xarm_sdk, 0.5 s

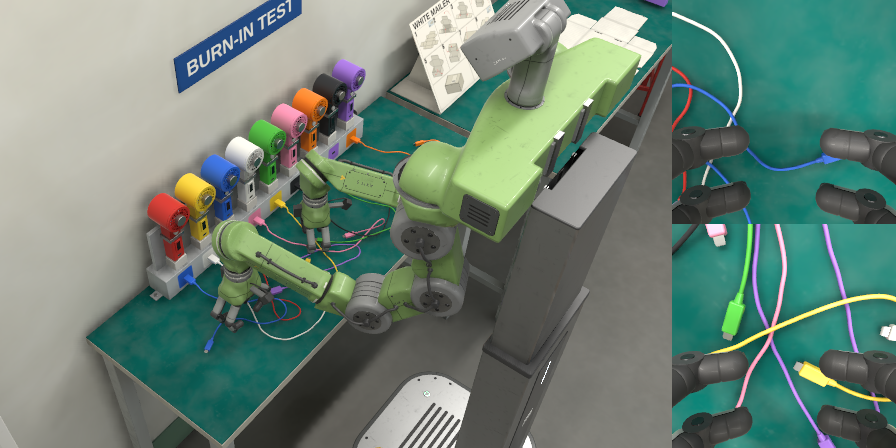R 469 26 60, 2 -2 -100, -76 65 -3, 38, tips 19 -27 131, 18 27 131, -18 27 131, -18 -27 131. L 427 339 110, 0 0 -100, 0 100 0, 38, tips 18 27 131, 18 -27 131, -18 -27 130, -18 27 130. Base. Camera -345 1065 1531, 40 -55 -73, -79 -61 3
right.set_servo_cartesian([469.3, 25.7, 60.3, -178.3, -0.1, -130.6])
right.set_gripper_position(257)
right.move_thumb(18.9, -26.8, 131.1)
right.move_index(18.4, 27.4, 130.7)
right.move_middle(-18.4, 27.2, 130.6)
right.move_ring(-18.4, -27.4, 130.6)
left.set_servo_cartesian([426.9, 338.6, 109.6, -179.9, 0.2, 179.9])
left.set_gripper_position(257)
left.move_thumb(18.1, 27.0, 131.1)
left.move_index(18.4, -27.1, 130.7)
left.move_middle(-18.4, -27.4, 130.3)
left.move_ring(-18.4, 27.3, 130.3)
base.move(0.0, 0.0, 0.0)

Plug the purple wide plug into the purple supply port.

right.set_servo_cartesian([454.4, 152.2, 55.6, -179.8, -2.0, -119.4])
right.set_gripper_position(256)
right.move_index(18.4, 27.2, 130.7)
right.move_middle(-18.4, 27.0, 130.6)
right.move_ring(-18.4, -27.1, 130.5)
left.set_servo_cartesian([426.9, 339.0, 109.3, -179.9, 0.2, 179.9])
left.set_gripper_position(259)
left.move_thumb(18.7, 27.8, 131.0)
left.move_index(18.4, -26.7, 130.5)
left.move_middle(-18.4, -27.9, 130.2)
left.move_ring(-18.4, 27.6, 130.2)
